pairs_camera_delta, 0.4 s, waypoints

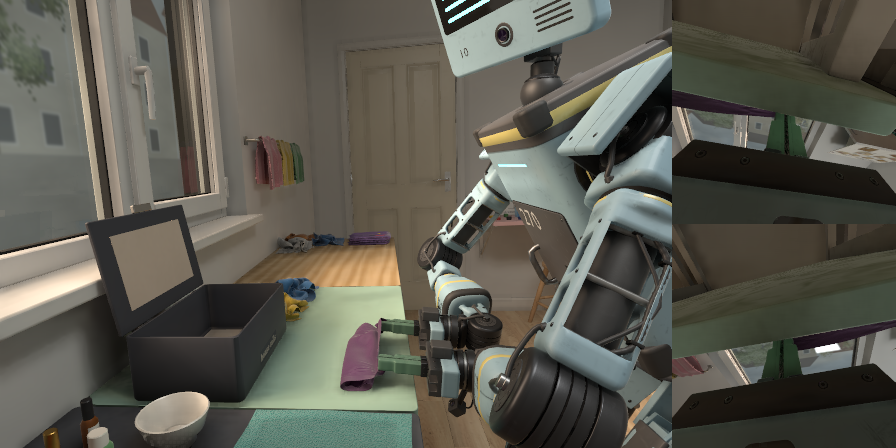R 108 223 886, -99 -6 15, -16 15 -98, 2. L 88 247 717, -99 -5 15, -16 13 -98, 2. Base. Camera 389, -5 -99 -14

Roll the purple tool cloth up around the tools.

R: position x=+6 y=+4 z=-1 rotation rx=+0.0 ry=-0.2 rz=+1.6 grip=-2 | L: position x=+6 y=+7 z=+0 rotation rx=+0.5 ry=-0.2 rz=+1.5 grip=+3 | base forward=+0 left=+0 turn_left=+0.0
